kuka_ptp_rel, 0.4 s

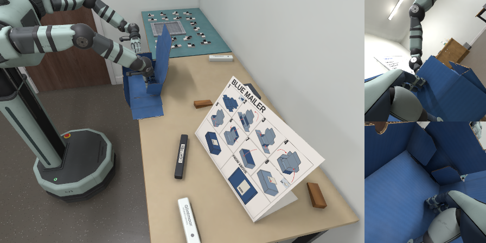R joints 96 -6 3 51 -36 -27 -53, 583 -17 796, 2 -3 -100, 17 99 -3, 81, tips 13 -7 104, 18 87 105, 3 87 105, -10 87 102. L joints 86 42 46 67 -39 -55 -88, 528 151 878, 5 -61 -79, -6 79 -61, 78, tips 13 7 104, 17 -82 106, 4 -85 105, -11 -86 102. Torso joints 719. Base. Camera 598 -1027 1511, 12 69 -71, 99 -16 1

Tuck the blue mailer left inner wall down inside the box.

L: PTP_REL {A1 -5.17, A2 -4.12, A3 5.37, A4 -7.04, A5 -0.77, A6 -4.61, A7 1.38}
L: GRIP(66.1)
L: SET_thumb({thumb_x 0.1, thumb_y -6.2, thumb_z 0.3})
L: SET_index({index_x -0.1, index_y 3.0, index_z 0.6})
L: SET_middle({middle_x -0.4, middle_y 6.7, middle_z 0.3})
L: SET_ring({ring_x 0.1, ring_y 5.9, ring_z 0.0})
